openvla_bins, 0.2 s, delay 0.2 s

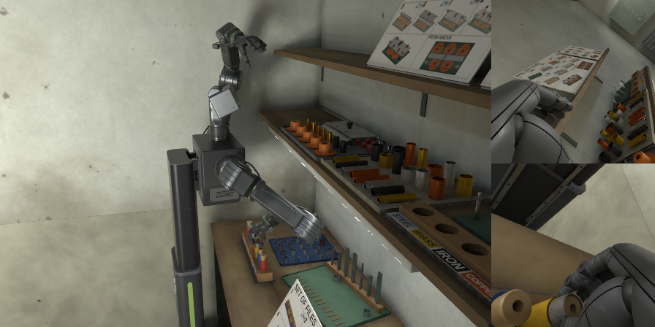R 52 351 1802, 7 90 42, -92 -11 39, 17, tips 13 23 104, 21 51 105, 4 53 104, -9 36 47, -19 35 43. L 29 -380 1492, 44 89 -16, -36 34 87, 81, tips 13 10 103, 18 -89 104, 3 -90 105, -11 -90 102, -24 -88 86. Base. Camera 1816, -2 -95 -32

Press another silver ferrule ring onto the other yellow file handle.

128 129 129 128 128 128 7 128 128 128 128 128 128 128 128 128 128 128 128 128 128 128 128 128 128 128 128 128 255 128 128 128 128 128 128 128 128 128 128 128 128 128 128 128 128 128 128
